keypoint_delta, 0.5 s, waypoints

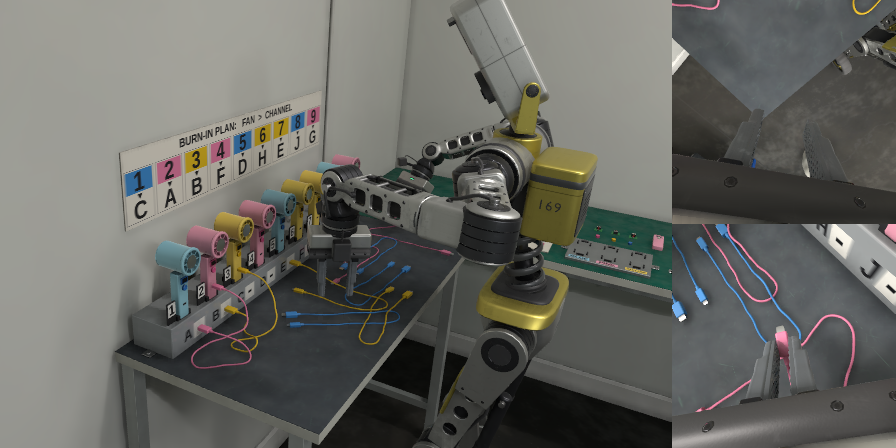R 234 716 1831, -47 81 -35, -59 0 81, 11. L 32 575 1059, 0 100 0, 99 0 14, 42. Base. Camera 808, 2 39 92, 100 -6 0

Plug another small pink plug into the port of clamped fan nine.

R464490472454500581490500571 L500500500 B500500500
